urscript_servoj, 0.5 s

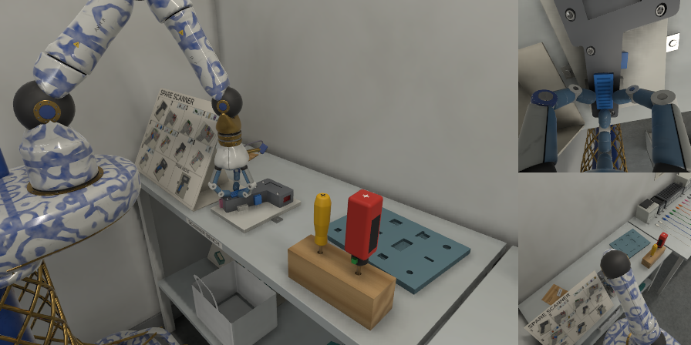R joints 7 38 -20 121 31 26 84, 417 -153 849, 1 1 -100, -71 -71 -1, 25, tips 0 -22 132, 18 10 133, -16 10 131. Torso joints 574. Base. Camera -65 -868 1303, 57 71 -42, 77 -64 -5
servoj([0.1170, 0.6658, -0.3489, 2.1103, 0.5418, 0.4519, 1.4659])
rq_move(209)
set_thumb([0.000, -0.022, 0.132])
set_index([0.018, 0.010, 0.133])
set_middle([-0.016, 0.010, 0.131])
set_torso([0.574])
set_base([0.000, 0.000, 0.0000])

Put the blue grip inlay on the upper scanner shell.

servoj([0.1181, 0.6671, -0.3476, 2.1108, 0.5429, 0.4495, 1.4647])
rq_move(216)
set_thumb([0.000, -0.021, 0.131])
set_index([0.016, 0.008, 0.131])
